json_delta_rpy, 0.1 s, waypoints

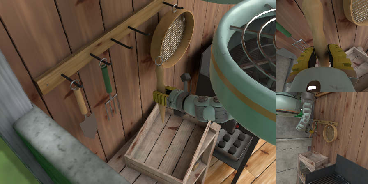R 214 392 509, 72 62 -32, 56 -79 -26, 29. Camera -413 484 1226, 67 -1 -74, -8 -99 -6

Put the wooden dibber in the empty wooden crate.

{"arm": {"position": {"x": -5.9, "y": -18.0, "z": -24.4}, "rotation": {"roll": -3.0, "pitch": 11.0, "yaw": -8.2}, "grip": 0.05}}
